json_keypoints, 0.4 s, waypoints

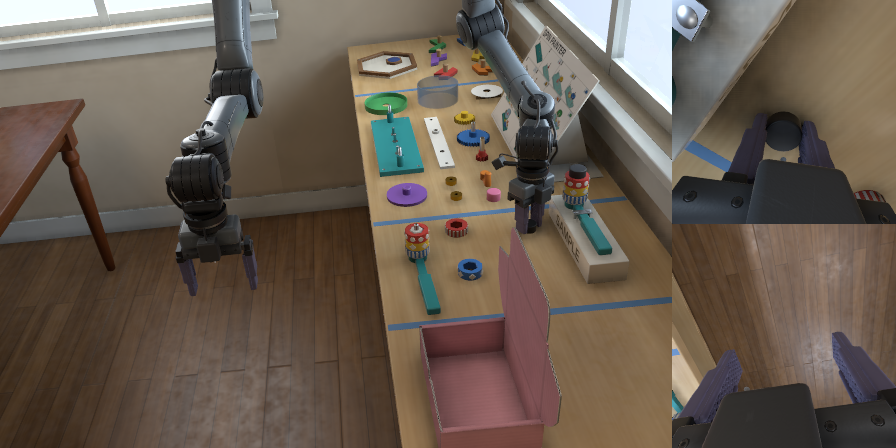R 573 -288 212, 0 0 -100, 0 -100 0, 94. L 215 347 16, 0 0 -100, 49 -87 0, 35. Base. Camera 1487 -52 915, -83 -3 -55, 4 99 -10
{"right": {"points": [572.6, -288.0, 332.1, 572.6, -231.0, 212.1, 572.6, -345.0, 212.1]}, "left": {"points": [215.0, 346.6, 136.4, 228.8, 323.0, 16.3, 201.7, 370.7, 16.4]}, "base": [0.0, 0.0, 0.000]}

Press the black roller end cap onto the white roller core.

{"left": {"points": [222.9, 312.4, 188.5, 234.2, 293.1, 68.5, 212.0, 332.2, 68.5]}, "base": [-0.2, 0.1, 0.000]}
